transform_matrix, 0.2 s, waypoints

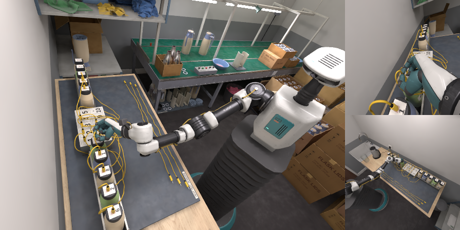R 694 -542 230, 78 -29 -56, -31 -95 7, 0, tips 18 37 106, 19 53 107, 6 44 68, -10 40 60, -21 40 54. Base. Camera 894 -71 870, -62 -39 -68, -67 71 21
matrix: 0.550 -0.305 0.777 0.694 -0.117 -0.950 -0.290 -0.542 0.827 0.069 -0.558 0.230; gripper: 0.000; thumb: 0.018 0.037 0.106; index: 0.019 0.053 0.107; middle: 0.006 0.044 0.068; ring: -0.010 0.040 0.060; little: -0.021 0.040 0.054
base: 0.000 0.000 0.000

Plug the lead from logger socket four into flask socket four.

matrix: 0.551 -0.305 0.777 0.694 -0.116 -0.950 -0.291 -0.542 0.826 0.070 -0.559 0.228; gripper: 0.001; thumb: 0.019 0.048 0.100; index: 0.021 0.042 0.100; middle: 0.006 0.044 0.066; ring: -0.010 0.041 0.057; little: -0.021 0.041 0.052
